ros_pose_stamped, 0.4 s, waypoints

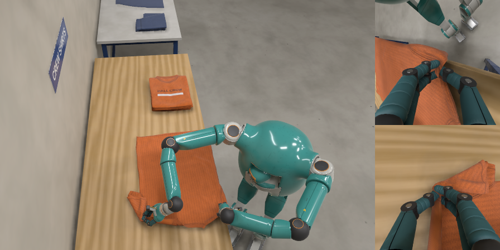R 595 -425 838, 26 -59 -77, -82 -55 15, 0, tips 0 -4 146, 12 2 146, -12 4 147. L 343 -114 838, -52 -26 -81, 57 60 -56, 0, tips 0 7 145, 12 -3 147, -12 -2 146. Base. Camera 1211 142 2375, -61 -34 -72, -52 85 3
right_pose: {position: {x: 0.5951, y: -0.4249, z: 0.8382}, orientation: {x: 0.840, y: -0.422, z: 0.263, w: 0.219}}
right_gripper: {position: 0.0000}
right_thumb: {thumb_x: 0.0000, thumb_y: -0.0039, thumb_z: 0.1455}
right_index: {index_x: 0.0115, index_y: 0.0018, index_z: 0.1463}
right_middle: {middle_x: -0.0115, middle_y: 0.0037, middle_z: 0.1467}
left_pose: {position: {x: 0.3429, y: -0.1144, z: 0.8385}, orientation: {x: -0.379, y: -0.873, z: 0.236, w: 0.197}}
left_gripper: {position: 0.0000}
left_thumb: {thumb_x: 0.0000, thumb_y: 0.0068, thumb_z: 0.1452}
left_index: {index_x: 0.0115, index_y: -0.0033, index_z: 0.1471}
left_middle: {middle_x: -0.0115, middle_y: -0.0019, middle_z: 0.1464}
base: {forward: 0.0000, left: 0.0000, turn_left: 0.000}

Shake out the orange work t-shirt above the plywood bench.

right_pose: {position: {x: 0.5839, y: -0.4349, z: 0.8382}, orientation: {x: 0.840, y: -0.419, z: 0.266, w: 0.219}}
right_thumb: {thumb_x: 0.0000, thumb_y: 0.0251, thumb_z: 0.1259}
right_index: {index_x: 0.0115, index_y: -0.0204, index_z: 0.1331}
right_middle: {middle_x: -0.0115, middle_y: -0.0203, middle_z: 0.1331}
left_pose: {position: {x: 0.3318, y: -0.1236, z: 0.8382}, orientation: {x: -0.375, y: -0.875, z: 0.234, w: 0.197}}
left_thumb: {thumb_x: 0.0000, thumb_y: -0.0215, thumb_z: 0.1267}
left_index: {index_x: 0.0115, index_y: 0.0202, index_z: 0.1331}
left_middle: {middle_x: -0.0115, middle_y: 0.0205, middle_z: 0.1330}
base: {forward: 0.0107, left: 0.0100, turn_left: 0.001}
